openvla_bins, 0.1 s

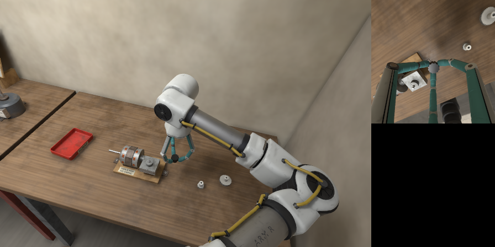R -39 125 747, -10 72 68, 27 68 -68, 21, tips 0 -16 198, 15 9 199, -14 9 199. Base. Camera 703, 9 -72 -68

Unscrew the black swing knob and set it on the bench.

130 137 137 128 128 128 8 128 128 128 128 128 128 128 128 128 128 128 128
